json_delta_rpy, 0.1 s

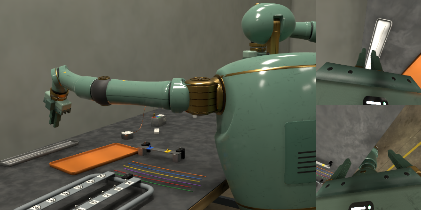R 451 -121 256, 0 0 -100, 0 -100 0, 110. L 601 682 113, 35 20 -91, -71 -58 -40, 16. Base. Camera -1025 638 491, 95 -22 -20, -23 -97 -2

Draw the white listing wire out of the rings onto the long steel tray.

{"left": {"position": {"x": -0.7, "y": 0.2, "z": 2.3}}}
